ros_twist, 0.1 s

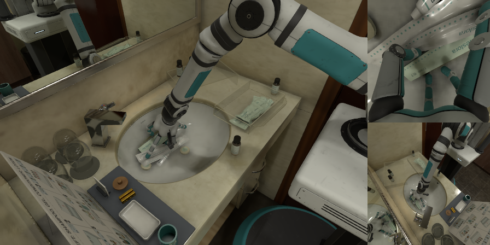R 706 107 688, 43 -1 -90, 90 -2 43, 61, tips 0 -39 146, 113 -36 129, 22 31 146, -22 31 147, -112 -36 130. Base. Camera 149 565 1416, 50 -54 -68, -76 -65 -4

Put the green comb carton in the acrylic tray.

twist: {linear: {x: 0.010, y: 0.006, z: -0.012}, angular: {x: 0.00, y: 0.00, z: 0.00}}
gripper: {position: 0.062}
thumb: {thumb_x: 0.000, thumb_y: 0.000, thumb_z: 0.000}
index: {index_x: 0.000, index_y: 0.000, index_z: 0.000}
middle: {middle_x: 0.000, middle_y: 0.000, middle_z: 0.000}
ring: {ring_x: 0.000, ring_y: 0.000, ring_z: 0.000}
little: {little_x: 0.000, little_y: 0.000, little_z: 0.000}
cmd_vel: {linear: {x: 0.000, y: 0.000}, angular: {z: 0.00}}
